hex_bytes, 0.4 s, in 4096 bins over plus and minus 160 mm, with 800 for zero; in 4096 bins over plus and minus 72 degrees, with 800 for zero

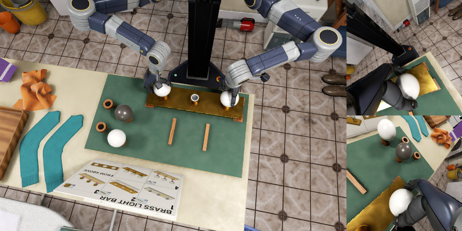R -103 900 451, 42 91 2, -90 42 -4, 78, tips 15 1 125, 24 94 125, 6 94 126, -10 43 56, -22 41 51. L 198 901 397, -3 91 -42, -4 -42 -91, 78, tips 21 -1 125, 24 -93 125, 6 -94 125, -10 -43 56, -22 -41 51. Base. Camera 1895, -5 94 33, 100 6 0

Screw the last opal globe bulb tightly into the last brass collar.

80E7F58078005F23A50128017917FF8018548007FF85D8008057EA84A7F87EC8467FF8795B08278A06FF0007D48887F380178C7FA80078A80080581584A80181383D800800800
